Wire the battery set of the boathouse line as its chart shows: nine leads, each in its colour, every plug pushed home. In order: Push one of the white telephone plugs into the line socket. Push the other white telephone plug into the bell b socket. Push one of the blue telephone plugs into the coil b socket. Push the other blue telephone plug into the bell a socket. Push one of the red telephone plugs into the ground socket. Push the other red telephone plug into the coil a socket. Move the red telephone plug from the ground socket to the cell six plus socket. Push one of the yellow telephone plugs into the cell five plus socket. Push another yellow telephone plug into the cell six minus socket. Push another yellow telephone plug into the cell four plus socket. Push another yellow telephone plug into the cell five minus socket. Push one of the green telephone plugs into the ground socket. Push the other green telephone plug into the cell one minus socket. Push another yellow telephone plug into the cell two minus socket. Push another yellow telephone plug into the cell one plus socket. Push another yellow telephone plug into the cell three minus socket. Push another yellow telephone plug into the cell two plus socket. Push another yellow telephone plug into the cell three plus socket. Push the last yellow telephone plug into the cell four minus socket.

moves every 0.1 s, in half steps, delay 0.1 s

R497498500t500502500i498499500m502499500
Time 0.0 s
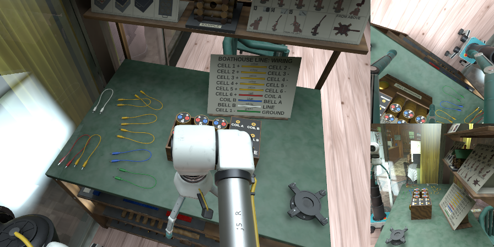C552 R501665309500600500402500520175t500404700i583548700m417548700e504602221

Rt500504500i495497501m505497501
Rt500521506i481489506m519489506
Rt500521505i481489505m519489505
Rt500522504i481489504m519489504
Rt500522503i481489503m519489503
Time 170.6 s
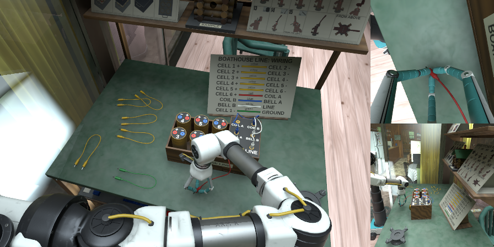C552 R506740354497600498589503546009t500489698i510503700m490505700e554636287

R471498490535500432500i488498496m511496496e482534597
R474502490534500436500e471548612
R480504492526500453500
R487508496
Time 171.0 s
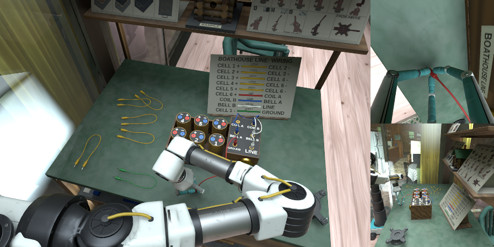C552 R504739353534592518581461543009t500489699i510503700m490504700e552641301

R488508495
R487508491
R481504488i488499496m512497496
R478504488i488498496
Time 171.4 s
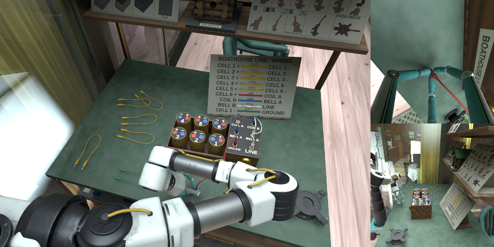C552 R502740353544586524577450540009t500489698i509504700m490505700e549646309

R477504487t500501500
R477502487t500502499i490495496m511494496
R483494489
R488484492499500501500
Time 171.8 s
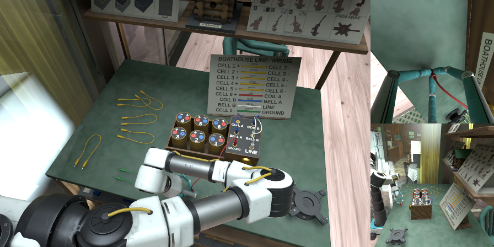C552 R499740352545586524576449540008t500491698i509504700m490505700e547648312

R497468497493500510500m511496496
R503454500490500520500i489497496
R509452502484500529500
R509458505486500530500m511497496
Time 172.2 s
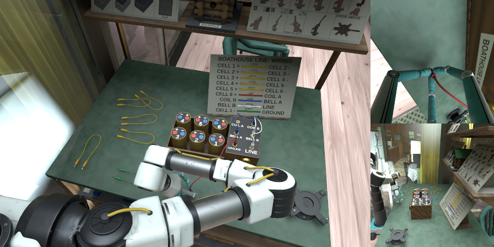C552 R498736351541589521579454541008t500491698i510503699m490504700e549645309

R506472505490500523500i489498496
hold
hold
hold
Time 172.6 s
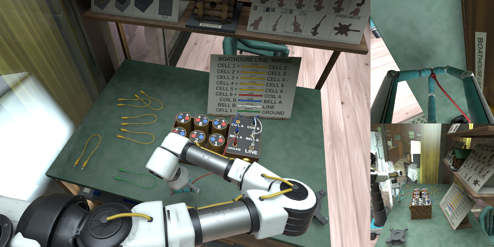C552 R499731351528595515584468544007t500491698i509503699m490504700e553638298

hold
R502472504497502506500
R505440510495504512500
R512400519491506519500
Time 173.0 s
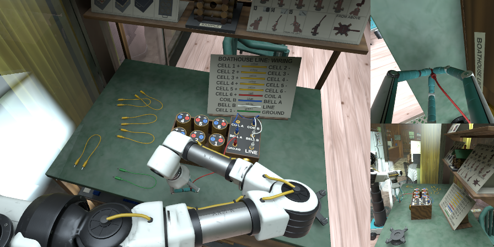C552 R499730352526596514585470544007t500491698i509503699m490504700e553638298

R517376523490506523500
R521360530487508526500m512497496
R524356536487508526500
R534364552487510523500
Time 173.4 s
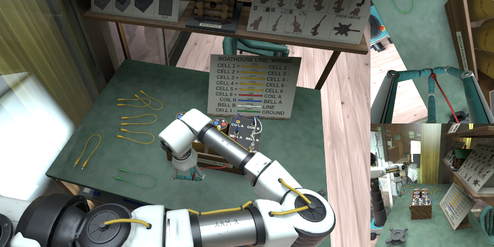C552 R501710355514599507589484542007t500491698i509503699m490504700e555631290

R544380570489510515500
R558412594493510505500
R566442609498510496500e493482564
R573468618501508490500e489486574
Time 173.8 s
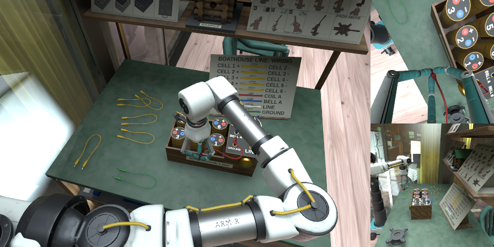C552 R509691367506600501593494537007t500491698i509503699m490504700e554627292

R575480623504508484500e482484576
R576488624503508481500
R576490624505508480500
R576492624506508481500i489496496m511496496
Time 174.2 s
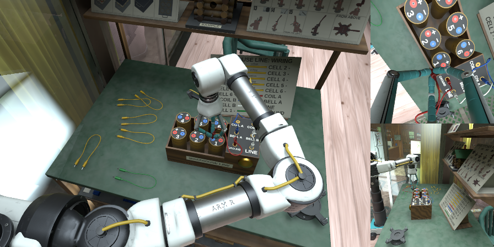C552 R523688388513599501594488533007t500491698i509503699m490504700e552625305

R576492624506508481500
R576492624508508480500
R578492625508508480500m511496496
R578492625508508480500
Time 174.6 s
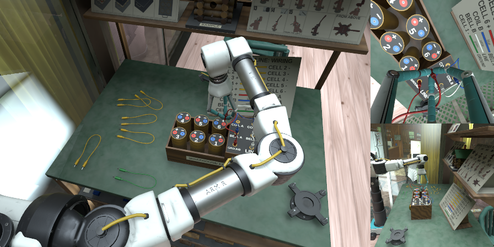C552 R536687409522597502593478528007t500491698i509503699m490504700e546624320

R576492618508508480500
R569498590508506480500
R556508548509506481500
R529524480
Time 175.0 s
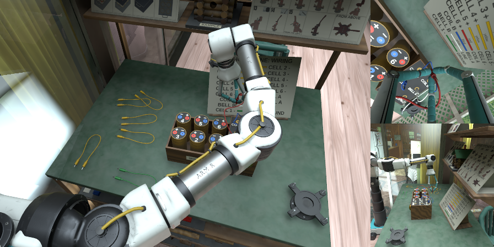C552 R550686428532595504592468523007t500490698i509503699m490504700e538622335

R501540425505502491500
R485554410
R483558427
R487544461
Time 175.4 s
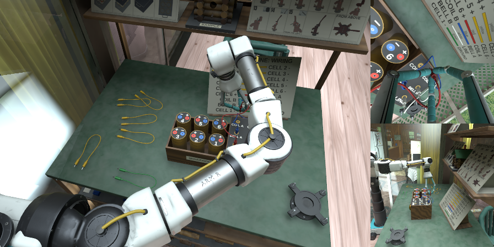C552 R551692418537593506591463521007t500490698i509503699m490504700e542624328

hold
hold
hold
hold
R497498497
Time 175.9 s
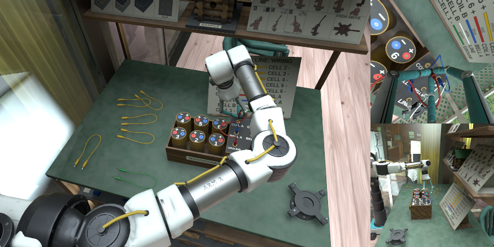C552 R550697415537593506591463521007t500490698i509503699m490504700e544627324

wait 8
R496504499497500500500t500503499i488496496m513495495e497498506
R497510500496502499500t500504499i487495496e494496513
R497512500m514494495e496498510
R497512500i487495495
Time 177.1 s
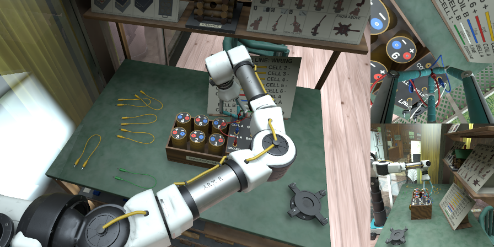C552 R550698415536593505591463521007t500491698i509502699m490503700e544626325

R496512499t500505499
R497514497i486495495
R497516497
R497516497
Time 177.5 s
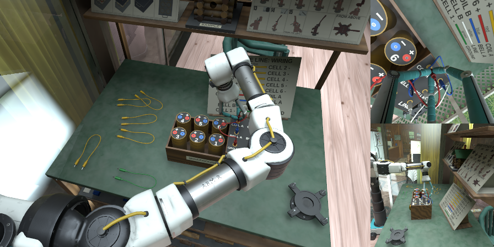C552 R550700415537593504591463521007t500491698i509502700m490503700e544626326

R500516497
R500516497
R500512497
R500510497
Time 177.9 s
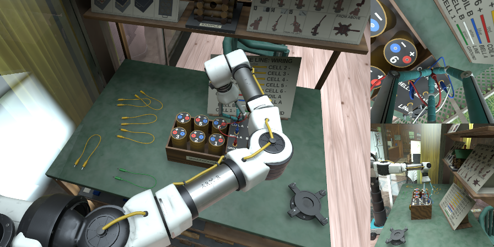C552 R550702415537593504591463521006t500492698i509503700m490504700e544627326

hold
hold
Rt500510496i479490491m522489491
R500506497t500517493i470485485m531484485
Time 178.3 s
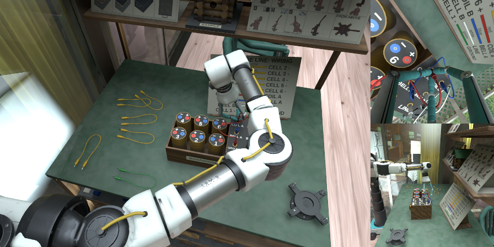C552 R550702415537593504591463521006t500492698i509503700m490504700e544627326

R500508497t500518492i469484484m532484484
R500508497t500517493
R500512497
R501516496
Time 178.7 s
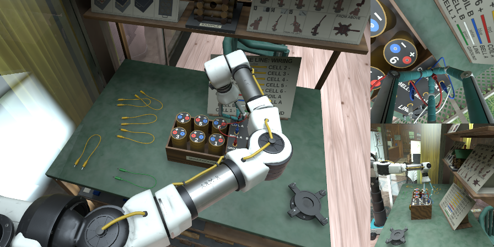C552 R550703415537593504591463521004t500494696i508503699m490504700e544628326

R503520497
R503524497
R503528497
R503530497
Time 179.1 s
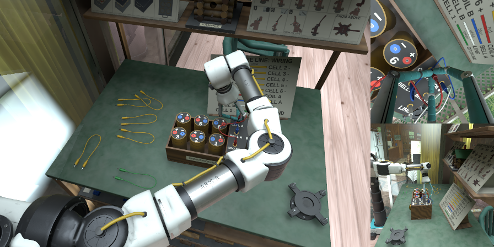C552 R550703415537593505591463520004t500495696i508504699m490504700e544628326

hold
R508522497
Rt500508497i477490489m525493489
Rt500488505i500504502m502506502
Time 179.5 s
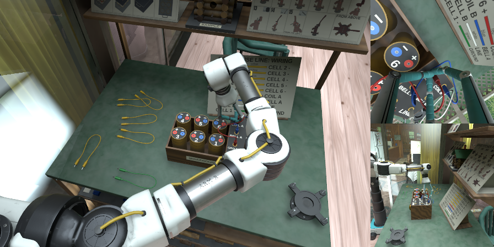C552 R549706415537593504591463521000t500498694i506499698m493497698e543629326

Ri497502502m504505502
hold
Ri495502501m506504501
R508512497t500488504i508511500m492512500
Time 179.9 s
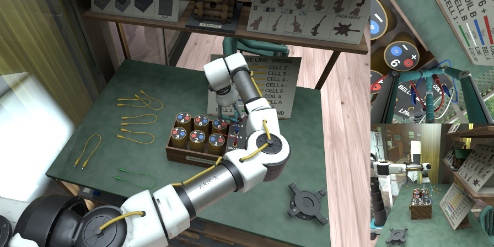C552 R549705415537593504591463521001t500495696i507498699m492496699e544629326

R508508497t500485504i510514500m490514500
R507504498t500484505i511515501m490515501
R503502497t500484505i505506500m496510500
R504490496497500519500t500485505i499498500
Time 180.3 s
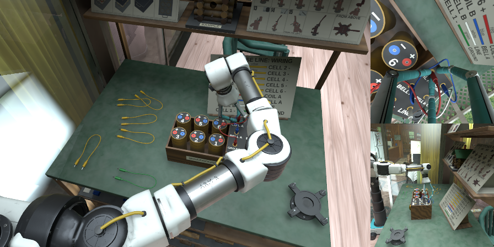C552 R550705416537593504591463521019t500490697i516511699m484509699e544629326

R511470497493500553500t500485504i497496500
R517452499491500575500t500484504m499500500
R514452499493500564500m500499501
R506462500t500506499m500499501
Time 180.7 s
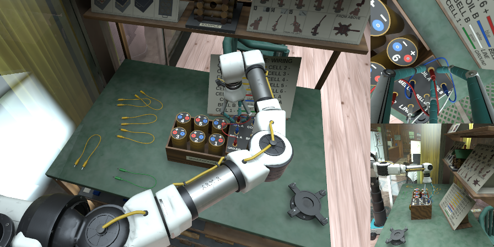C552 R551702415516599500596484521029t500474702i515509699m484513699e544629325

R497478497t500510498m500499501
Rt500509497m500499500
Rm500498500
Rt500502499
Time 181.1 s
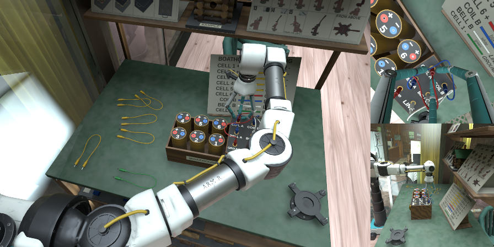C552 R551698415500600499598500522023t500482700i514509699m485510700e543628326

Rm500499500
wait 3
R498498496
hold
hold
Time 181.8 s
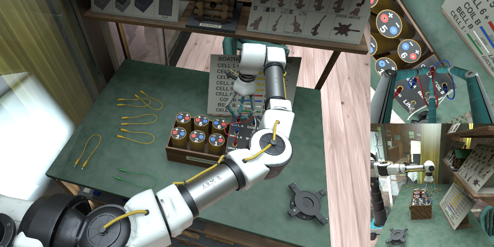C552 R551697415500600499598500522020t500484699i514509699m485508699e543628326

hold
Rm500500501
hold
Rt500499500m501499500
Rt500504500i496497500m506497499
hold
Ri496497500m505498500
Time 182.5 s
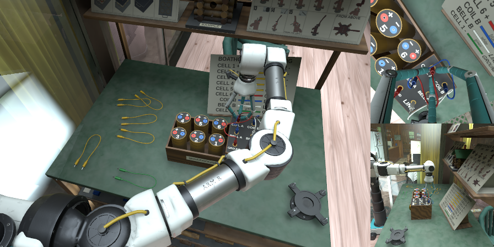C552 R551698415500600499598500521014t500486699i512507699m489506699e543628326

Rt500504500i496498500m502499500
hold
Rt500503499i494497498m506496498
Rt500511496i484491493m517490493
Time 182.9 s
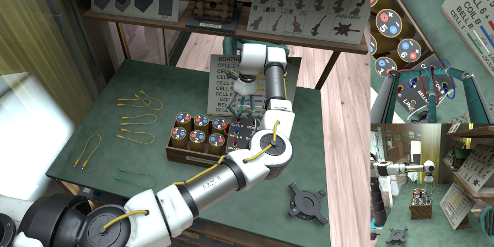C552 R551698415500600499598500521006t500491699i508505700m492504699e543628326

Rt500518492i475486487m526485487
Rt500513495i481490491m520489491
Ri482490492m519490491
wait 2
R497500497
R497502497
R499506499
R499512499
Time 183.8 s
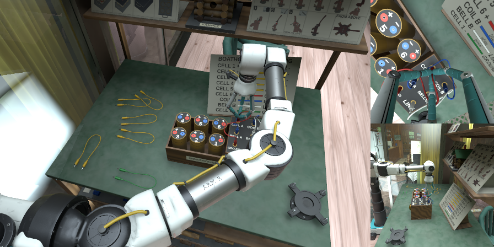C552 R551698415500600499598500522001t500492698i506503699m494503699e543628326

R500516497
R500522497500500500500
R501526496
R501528496t500514495i480489491m521489491
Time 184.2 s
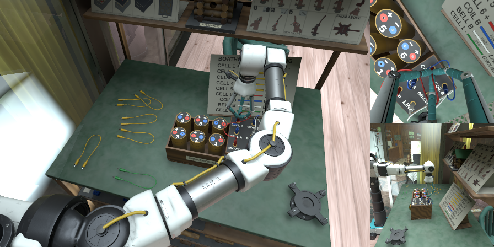C552 R551698415500600500598500522001t500493698i506503698m494503698e543629326

Rt500515494i478488490m522488490
R500520497
hold
Rt500516494i477488489m523487489
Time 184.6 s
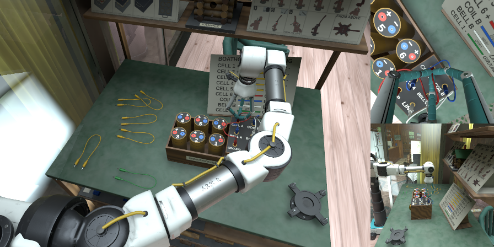C552 R551699415500600500598500522001t500493698i507503698m495502698e543630326

Ri476487488m524487488
Rt500517493m525486488
R500516497m524487488
R500506497t500509496i485492493m515492493
R500496497t500496500i500501499m499502499
R500494497t500488502i510507501m488508501
R497488497t500487503i512508502m487509502
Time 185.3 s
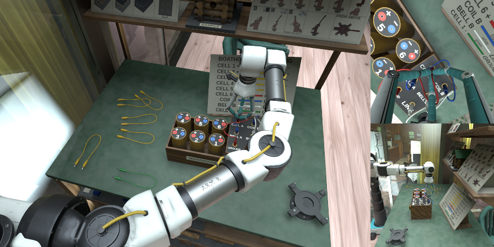C552 R551699415500600500598500522004t500490697i508503697m494503697e543629326

R497460497m487508502
R495430493500496500500t500497500i504502501m491505501
R492398476500482500500t500500499i500500501m494504501
R485390451500462500500i499500500
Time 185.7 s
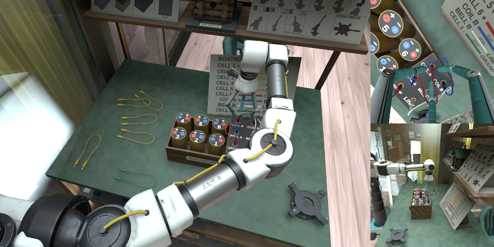C552 R551693415500600500597500523031t500479700i519511700m480511699e543628326

R476414416500432500500m501500500
R471452387500410500500m503498500
R467494373499398501500m503498500
R468522378499402501500
